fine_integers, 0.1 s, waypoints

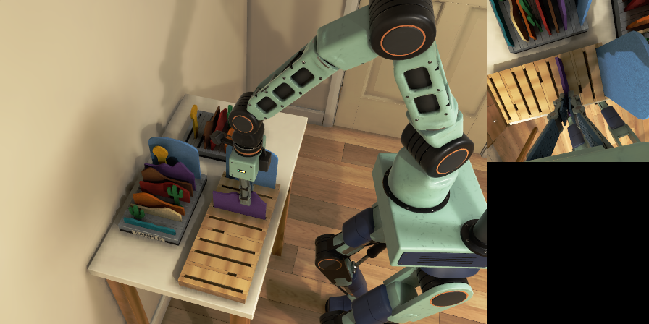R 421 -20 904, 1 0 -100, -26 -97 0, 5. Base. Camera 414 662 1823, 1 -65 -76, -100 -3 0
42070,-1971,90398,-31138,4107,-80,519,0,0,0

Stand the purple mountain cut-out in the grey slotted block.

42057,-1969,91575,-31135,4112,-81,0,18,-10,1
